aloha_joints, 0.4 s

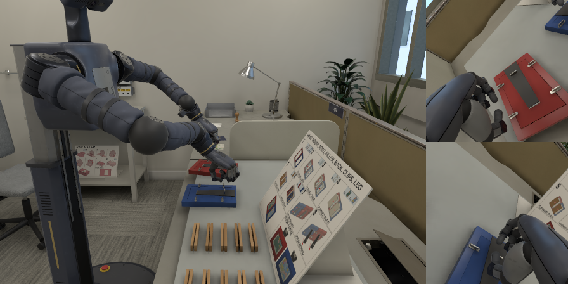R joints 66 17 -97 95 27 -77 91, 525 11 80, 0 0 -100, 100 0 0, 6, tips 17 32 106, 18 62 108, 6 43 74, -9 40 65, -22 40 57. L joints 36 80 -67 126 34 -45 54, 429 306 118, 0 0 -100, -98 20 0, 6, tips 18 -32 106, 18 -62 108, 6 -44 74, -10 -40 66, -22 -39 60. Torso joints 727. Base. Camera 600 -990 541, -11 95 -29, 99 11 -1
[0.637, 1.391, -1.169, 2.196, 0.586, -0.784, 0.940, 0.06, 0.018, -0.032, 0.106, 0.018, -0.062, 0.108, 0.006, -0.044, 0.074, -0.010, -0.040, 0.066, -0.022, -0.039, 0.060, 1.149, 0.291, -1.698, 1.665, 0.473, -1.339, 1.586, 0.06, 0.017, 0.032, 0.106, 0.018, 0.062, 0.108, 0.006, 0.043, 0.074, -0.009, 0.040, 0.065, -0.022, 0.040, 0.057, 0.727, 0.000, 0.000, 0.000]

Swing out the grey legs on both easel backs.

[0.638, 1.393, -1.168, 2.197, 0.589, -0.784, 0.939, 0.06, 0.017, -0.032, 0.106, 0.018, -0.061, 0.108, 0.006, -0.043, 0.074, -0.010, -0.040, 0.066, -0.021, -0.039, 0.060, 1.170, 0.363, -1.712, 1.702, 0.490, -1.276, 1.537, 0.06, 0.017, 0.032, 0.106, 0.018, 0.062, 0.107, 0.006, 0.043, 0.074, -0.009, 0.040, 0.066, -0.021, 0.039, 0.060, 0.726, 0.000, 0.000, 0.000]
